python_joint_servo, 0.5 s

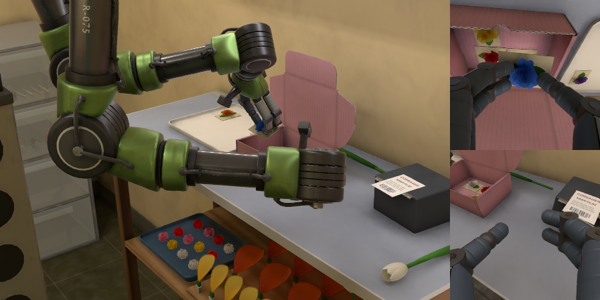R joints 41 -17 103 66 -109 -2, 428 -241 128, 81 43 -40, 50 -86 10, 37, tips 0 -27 145, 12 26 147, -12 26 147. L joints -37 10 91 -51 -109 -59, 517 38 121, 37 8 -92, 0 100 9, 27, tips 0 22 146, 12 -21 146, -12 -23 147. Torso joints 715. Base. Camera -326 -1044 651, 52 76 -40, 81 -58 -4
right.servo_j([0.721, -0.294, 1.791, 1.144, -1.902, -0.027])
right.gripper.move(0.037)
right.move_thumb(0.000, -0.027, 0.145)
right.move_index(0.012, 0.026, 0.147)
right.move_middle(-0.012, 0.026, 0.147)
left.servo_j([-0.654, 0.171, 1.589, -0.883, -1.897, -1.031])
left.gripper.move(0.027)
left.move_thumb(0.000, 0.022, 0.146)
left.move_index(0.012, -0.021, 0.146)
left.move_middle(-0.012, -0.023, 0.147)
torso.move(0.715)
base.move(0.000, 0.000, 0.000)

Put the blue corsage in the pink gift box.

right.servo_j([0.722, -0.293, 1.790, 1.144, -1.903, -0.027])
right.move_thumb(0.000, -0.028, 0.145)
right.move_index(0.012, 0.026, 0.146)
right.move_middle(-0.012, 0.026, 0.146)
left.servo_j([-0.675, 0.181, 1.573, -0.881, -1.909, -0.986])
left.gripper.move(0.012)
left.move_thumb(0.000, 0.018, 0.144)
left.move_index(0.012, -0.017, 0.145)
left.move_middle(-0.012, -0.018, 0.146)
